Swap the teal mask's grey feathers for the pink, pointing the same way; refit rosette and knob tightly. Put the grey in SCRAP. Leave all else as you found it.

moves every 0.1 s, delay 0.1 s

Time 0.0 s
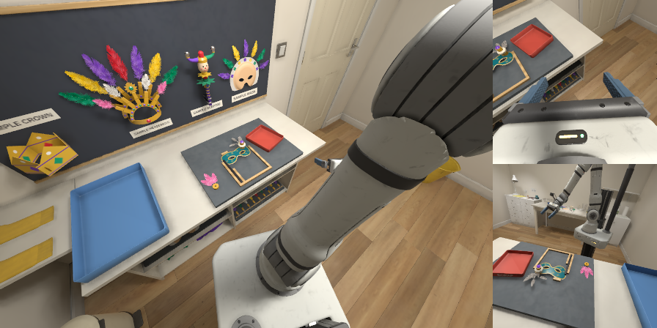C550 R586627366499561579600501501110e544514289

hold
R490501507498499499500
R475504517496497499500
R462505525493495498500
R457506528491494497460
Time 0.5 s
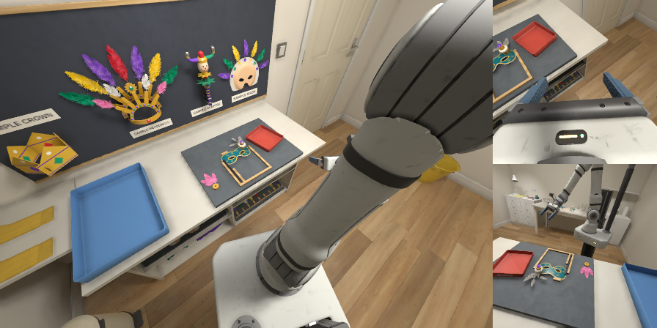C550 R580628370497564577600500504110e542514290

R456505529490494496460
R455506530489493496460
R457506529489493497460
R460506526489493497460
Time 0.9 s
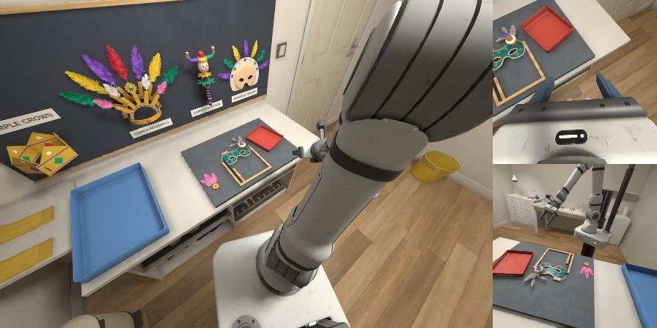C550 R559631384494577564599495515074e536514294

R466505523490493497468
R471504520492494497500
R475503517492495498500
R475503515492495498500
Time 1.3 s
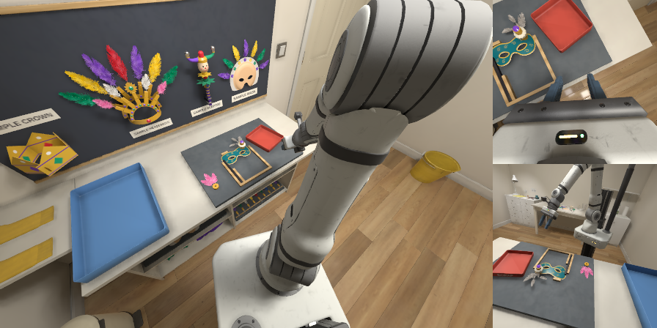C550 R548633392493584554597493523043e534515299

R473504517492495498500
R471504520491495497500
R466504523489494497500
R461505526488492496500
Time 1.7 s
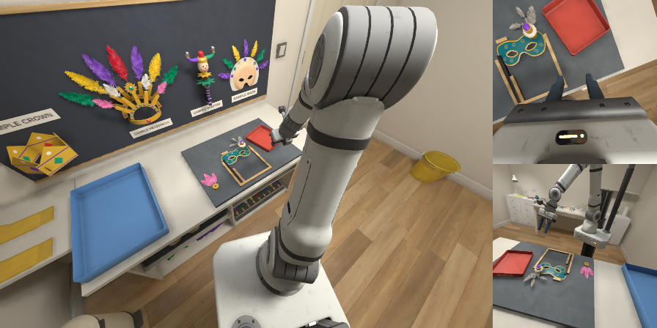C550 R536634400493590542595493532042e532517307

R458506528488492496500
R458507528487492496500
R457506528488492496500
R457506528489493496500
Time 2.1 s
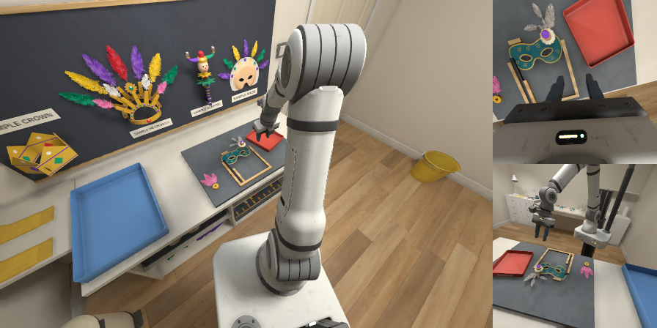C550 R518637412494597524590495544042e526523322

R458510528489493497500
R460515527489493497500
R465521523491494497500
R473525517493495498500
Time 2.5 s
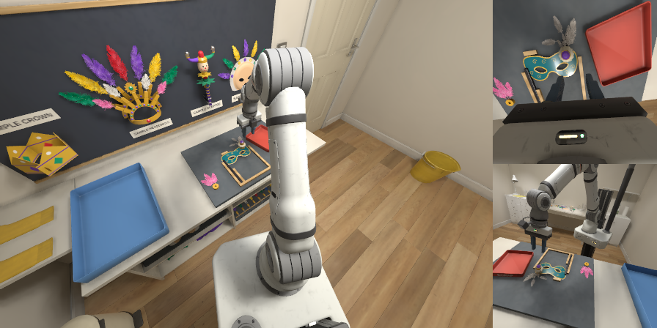C550 R501642424498600507585498553042e517534339

R482525511495497499500
R490522508497498499500
R495514504
R498505501500499500500
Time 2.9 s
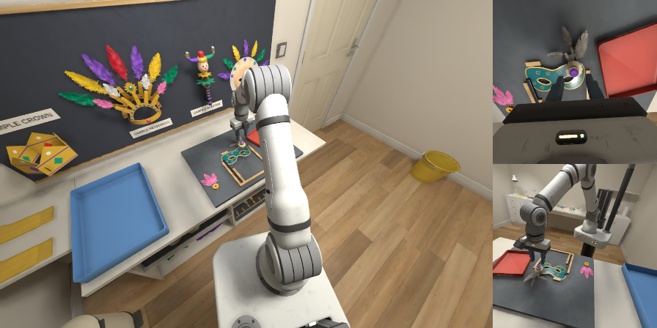C550 R494652428500600500582500557042e511545350

hold
hold
hold
hold
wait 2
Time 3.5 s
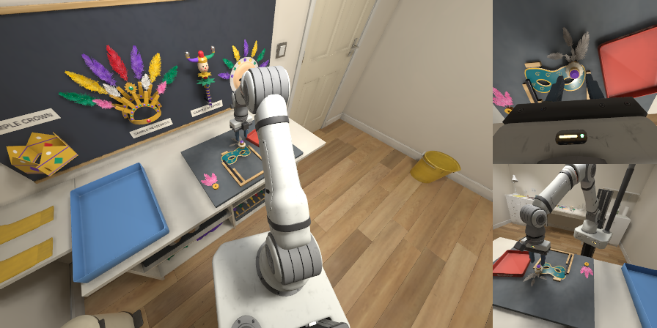C550 R494652429500600500582500558042e511546351

R500509499
R500517499
R500519499
R500514500
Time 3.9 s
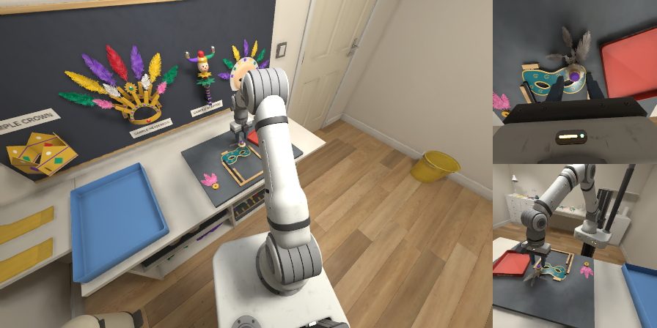C550 R494657428500600500582500558042e510547352

R500509499
R500506499
R500504499
R500503500
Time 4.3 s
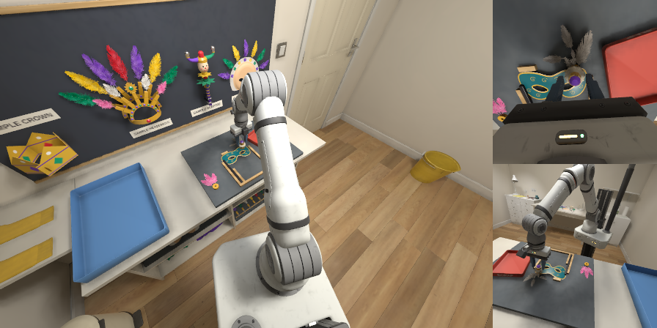C550 R494661428500600500582500558042e510549353

hold
hold
R500500500500500500472
hold
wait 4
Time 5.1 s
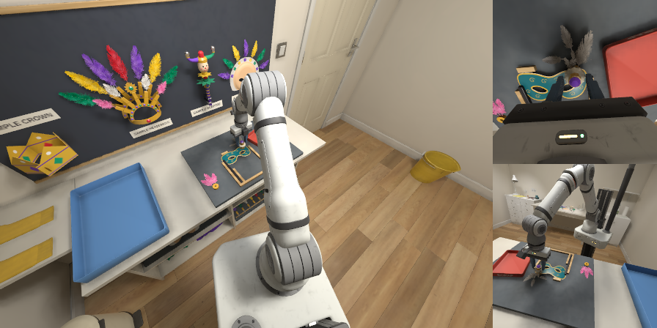C550 R494661428500600500582500558042e510549354

hold
hold
hold
hold
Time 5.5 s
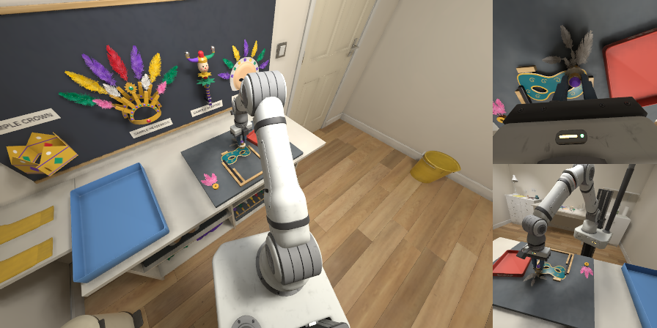C550 R494661428500600500582500558025e510549354

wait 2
R500499499500477500500
R500499499500454500500
R500499500500443500500
R500500500499442500500
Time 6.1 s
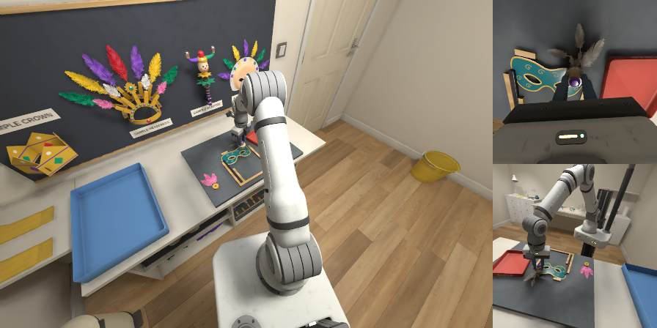C550 R494661428500600501551499586025e510549353

R500500500499442500500
R500499499500442500500
R501499499500442500500
R500499499500442500500
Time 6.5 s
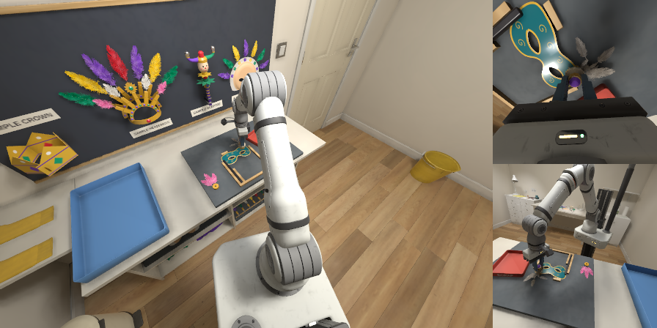C550 R494661428500600500470500595025e510549353

R500500500500442500500
R500500500500442500500
R501500500500442499500
R501499500500443499500
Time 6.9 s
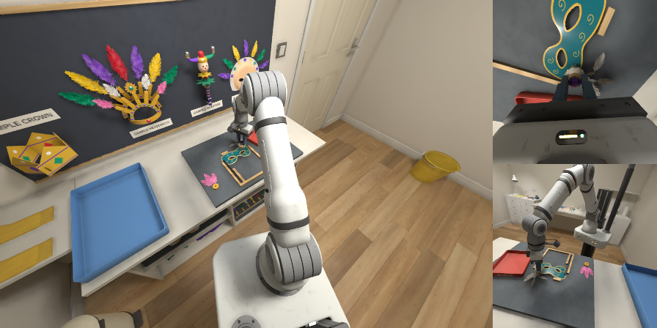C550 R494661428500600500409500541025e510549354

R500499500500443500500
R500500500500442500500
R500500500500442500500
R501500500500442500500
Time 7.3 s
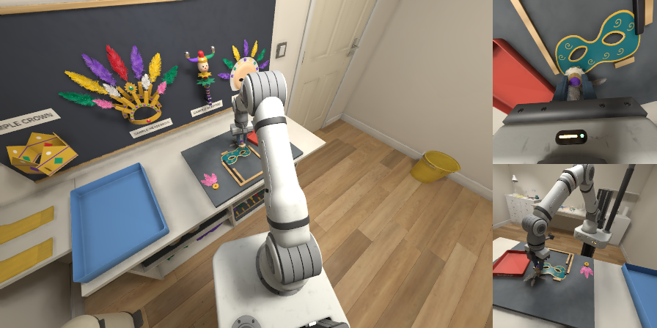C550 R494661428500600500408500460025e510549354

R501499500500442499500
R500499500501442499500
R500500500501442500500
R500500500500442500500
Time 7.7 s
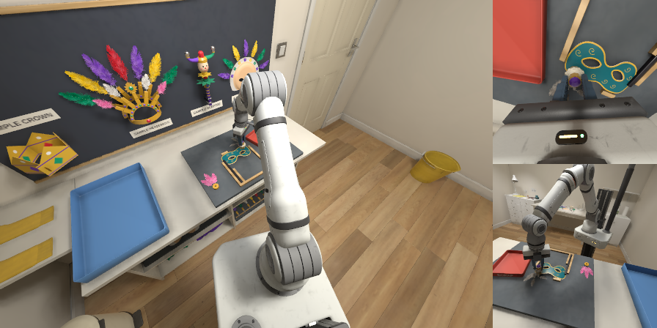C550 R494661428500600500468500405025e510549354

R500500500500442500500
R500499500501442500500
R500499500501442500500
R500500500501443500500
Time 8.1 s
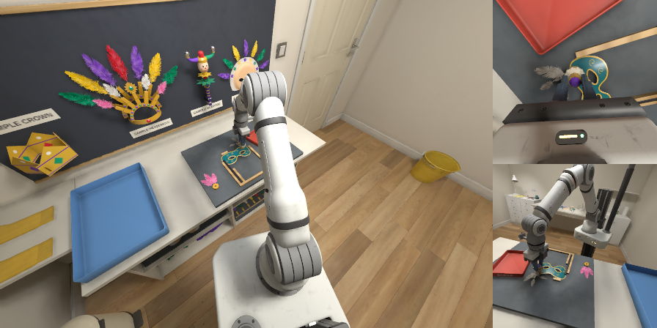C550 R494661428500600500558500419025e510549354

R500500500500443500500
R500500500500446500510
R500499500500465500509
R500499500500486500500
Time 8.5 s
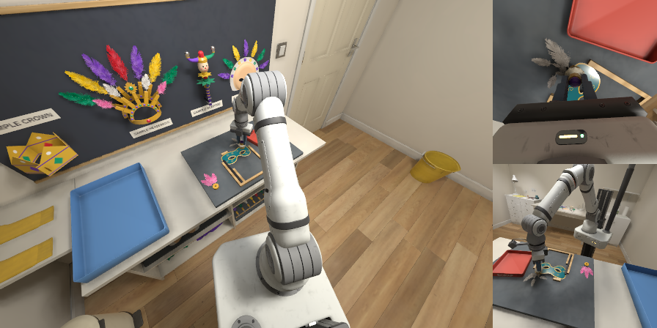C550 R494661428500600500596500473025e510549354

hold
R500500500500504500500
R500500500500524500500
R500500500500545500500
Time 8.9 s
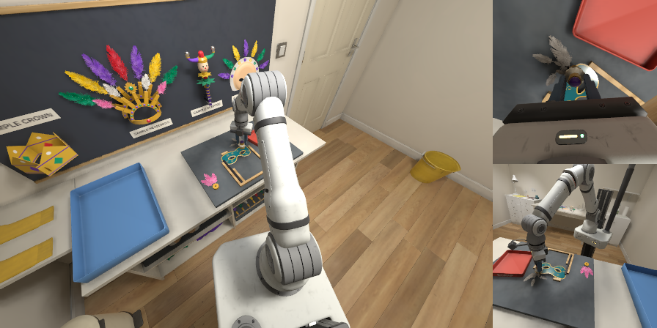C550 R494661428500600500596500472034e510549354

R500500499500555500500
R500500499500557500500
R500499500501558500500
R500499500500558500500
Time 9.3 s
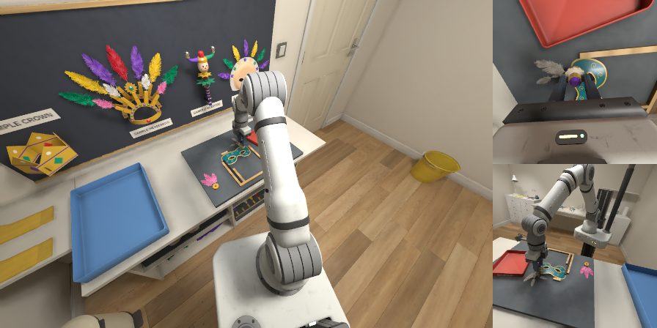C550 R494661428500600500548500412034e510549354

R500500500500558500500
R500500500500558500500
R500500500500558500500
R500500499500558500500
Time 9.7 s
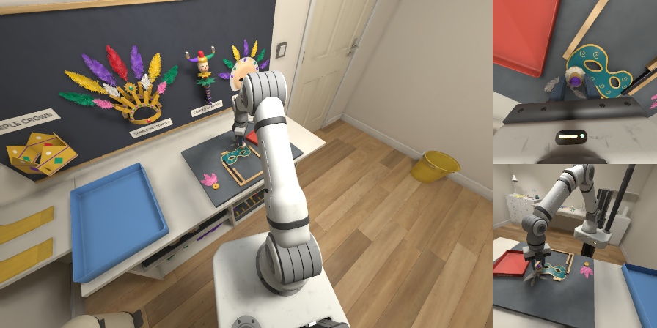C550 R494661428500600500467500406034e510549353

R500500500500558500500
R500499500500557500500
R500499500500557500500
R500500499500558500500
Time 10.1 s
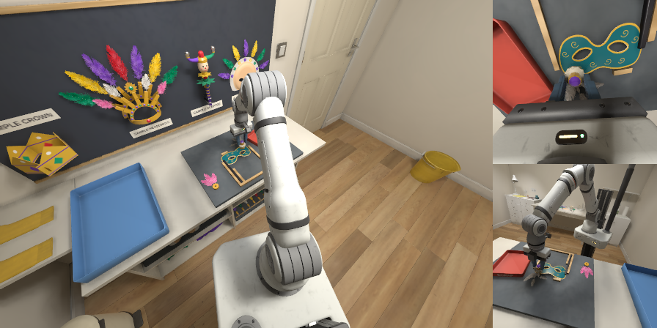C550 R494661428500600500408500461034e510549354

R500500500500558500500
R500500500500558500500
R500500500500558500500
R500500499501558500500
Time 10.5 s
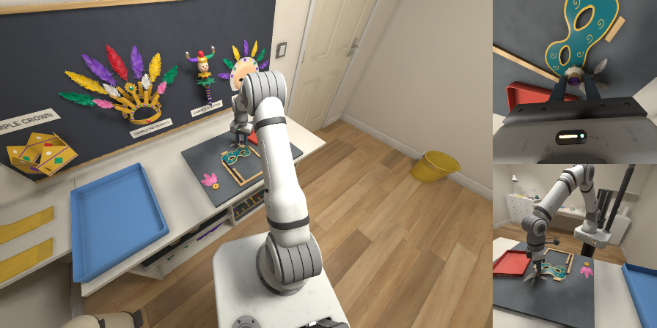C550 R494661428500600500410501543034e510550354

R500499499501558500500
R500499500500557501500
R500500500500557501500
R501500500500558500500
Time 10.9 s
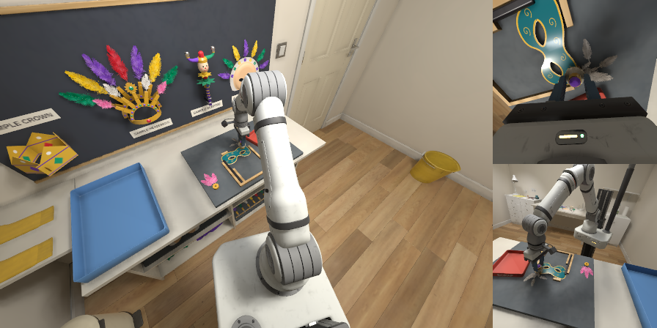C550 R494661428500600500471500596034e510549353

R500499500500558500500
R500499500500554500500
R500500500500535500500
hold
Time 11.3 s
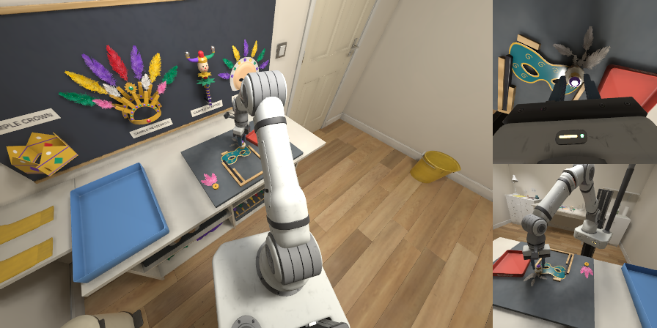C550 R494661428500600500547500588034e510549353

hold
R500500500500500500480
hold
hold
hold
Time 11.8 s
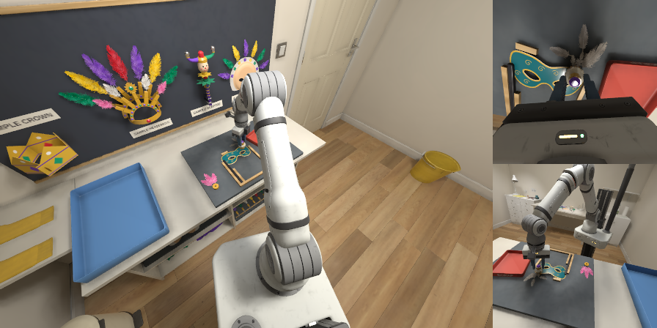C550 R494661428500600500552500586028e510549354

hold
hold
R500500499500496500500
R500500499500476500500
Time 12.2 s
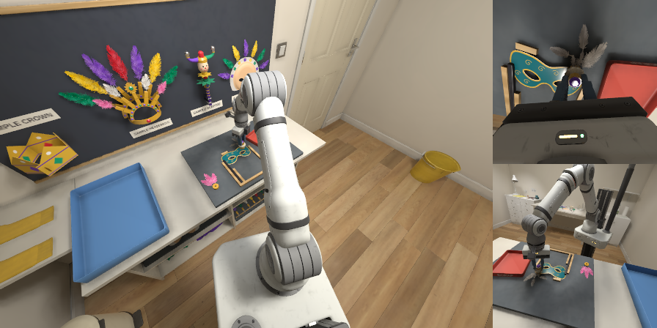C550 R494661428500600500551500586024e510549354

R500500500500455500500
R500500500500445500500
R500500500500443500500
R500500500500442500500
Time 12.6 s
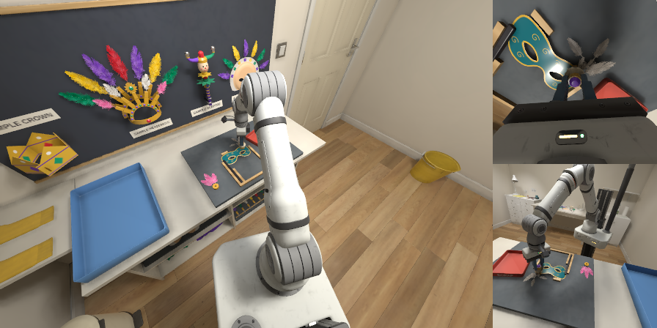C550 R494661428500600500491500600024e510549354

R500500500500442500500
R500500500500442500500
R500500500500442500500
R500500500500442500500
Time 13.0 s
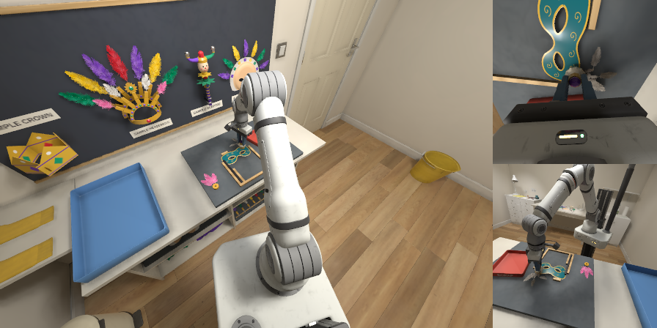C550 R494661428500600500420500560024e510549354

R500500500500442500500
R500500500500443500500
R500500500500443500500
R500500500500442500500
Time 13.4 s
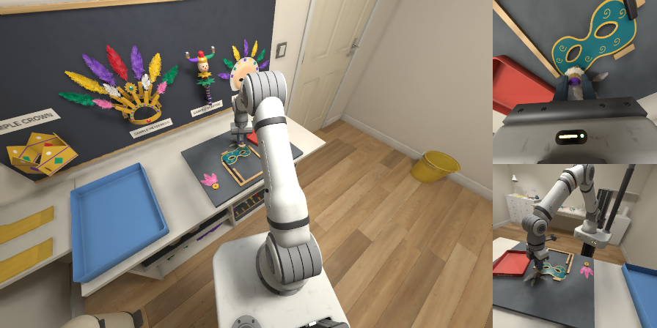C550 R494661428500600500404500471024e510549354

R500500500500442500500
R500500500500442500500
R500500500500442500500
R500500500500442500500
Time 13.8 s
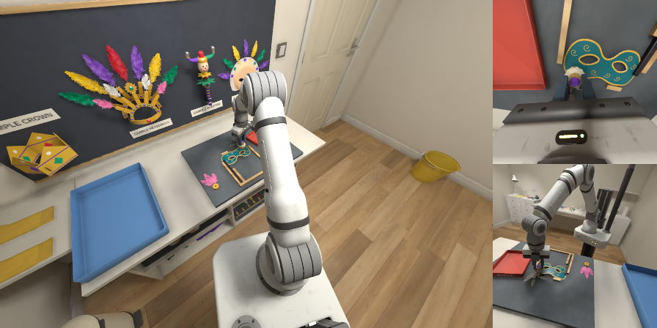C550 R494661428500600500449500414024e510549354

R500500500500442500500
R500500499500442500500
R500500499500442500500
R500500500500442500500
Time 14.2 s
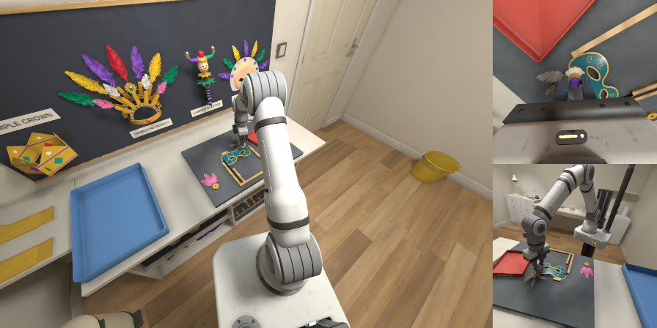C550 R494661428500600500530500405024e510549353

R500500500500442500500
R500500500500443500500
R500500499500446500500
R500500499500465500500
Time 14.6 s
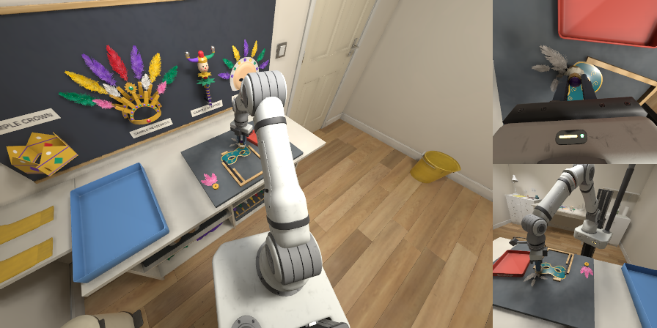C550 R494661428500600500591500458024e510549354

hold
R501500499500498500500
hold
hold
hold
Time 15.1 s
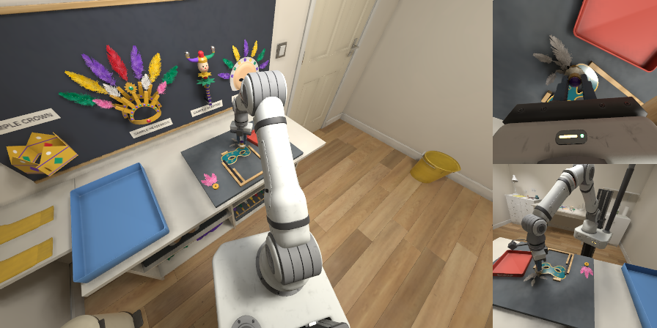C550 R494661428500600500597500478024e510549353

R500500500500500500510
hold
hold
hold
R500499500500513500500
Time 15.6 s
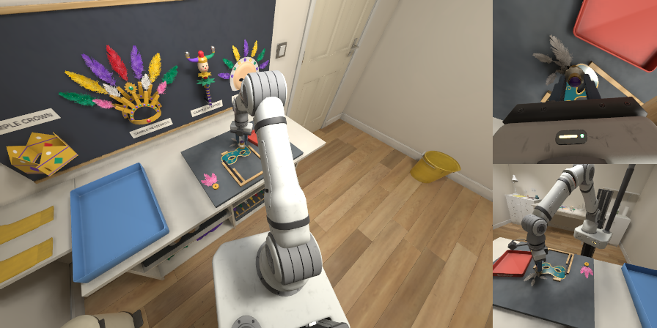C550 R494661428500600500598500478034e510549353

R500499500500535500500
R500499500500551500500
R500500499500557500500
R500500499500558500500
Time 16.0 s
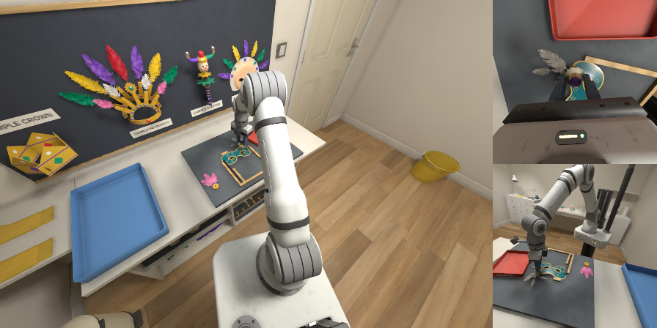C550 R494661428500600500565500424034e510549353

R500500500500558500500
R500499500500558500500
R500500500500558500500
R500500500500558500500
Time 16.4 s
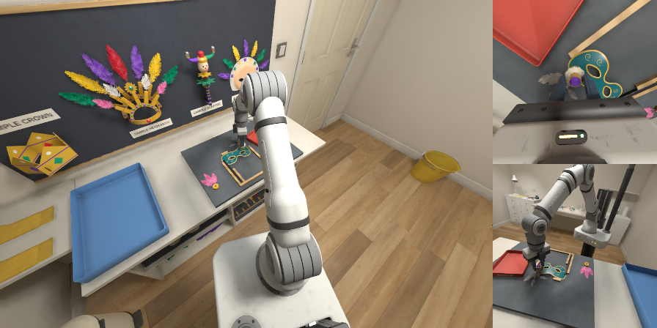C550 R494661428500600500487500401034e510549353

R500500500500557500500
R500499500500557500500
R500499500500558500500
R500500500500558500500
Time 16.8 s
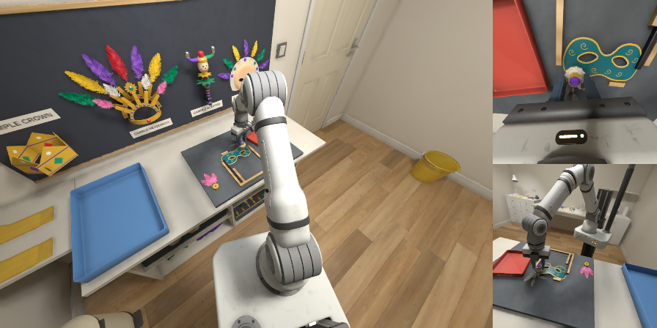C550 R494661428500600500424500435034e510549353

R500500500500558500500
R500500499500558500500
R500500499500558500500
R500500500500557500500
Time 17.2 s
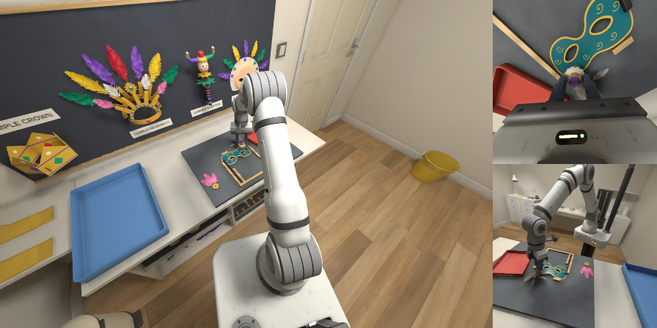C550 R494661428500600500401500513034e510549353

R500500500500557500500
R500499500500558500500
R500499500500558500500
R500500500501558500500
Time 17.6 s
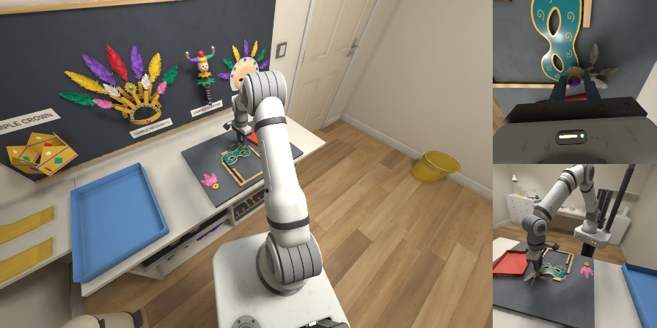C550 R494661428500600500443501582034e510549353

R500500500501558500500
R500500499500558501500
R500499500500558501500
R500500500500545500500
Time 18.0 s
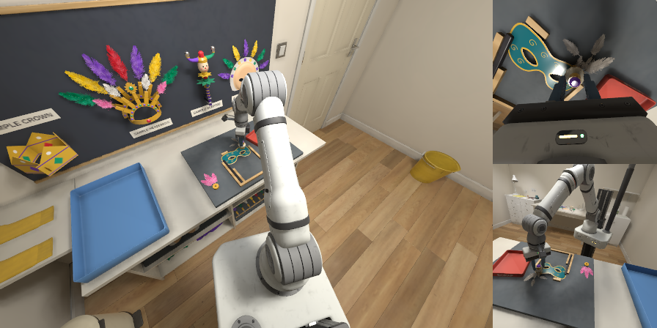C550 R494661428500600500523500597034e510549353

R500500500500523500500
hold
hold
R500499500500499500480
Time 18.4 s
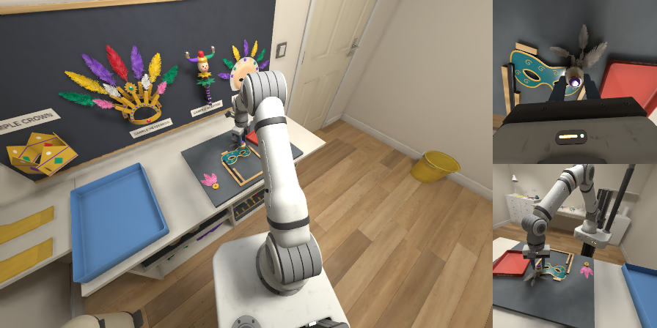C550 R494661428500600500552500585034e510549353

hold
hold
hold
hold
